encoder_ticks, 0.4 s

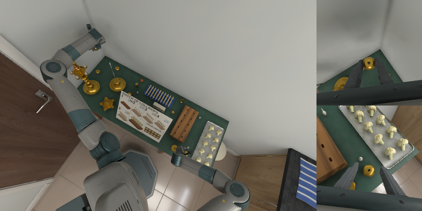R joints 94 4 -130 122 -131 77 -37, 510 -24 73, 49 -10 -87, -20 -98 0, 68. L joints 41 108 -62 73 79 -65 75, 255 996 285, -7 49 -87, 99 14 0, 37. Torso joints 776. Base. Camera 214 106 1227, 24 25 -94, 87 -49 9
3121,2092,569,3433,555,2926,1629,68,2513,3278,1348,2878,2952,1306,2897,37,776,0,0,2048

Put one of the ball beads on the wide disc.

3121,2092,569,3433,555,2926,1629,68,2475,3310,1506,3061,2923,1059,3195,27,776,0,0,2048
